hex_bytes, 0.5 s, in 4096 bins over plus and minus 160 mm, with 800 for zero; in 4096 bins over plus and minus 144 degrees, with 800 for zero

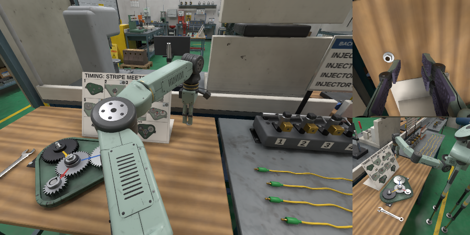R 60 399 576, 0 100 -1, -32 -1 -95, 41. Base. Camera 484, 0 57 82, 100 0 0

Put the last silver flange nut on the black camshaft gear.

7A755A9C28018017FDA97800800800
